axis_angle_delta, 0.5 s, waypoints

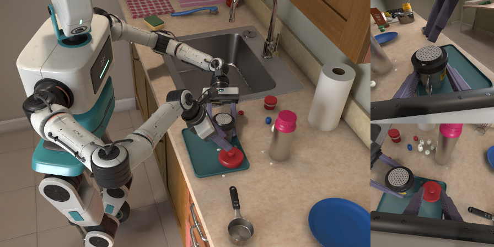R 552 -84 99, 53 25 -81, 43 -90 0, 45. L 541 15 41, 15 -89 -44, -99 -17 1, 68. Base. Camera 557 -1013 1049, -10 72 -69, 99 15 0

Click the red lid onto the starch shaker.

right position: 2.5 1.3 -5.0; rotation: 0.25 0.27 0.93 0.1; gripper: 4.2
left position: 0.0 0.0 0.0; gripper: 5.9
base: 0.0 0.0 0.0
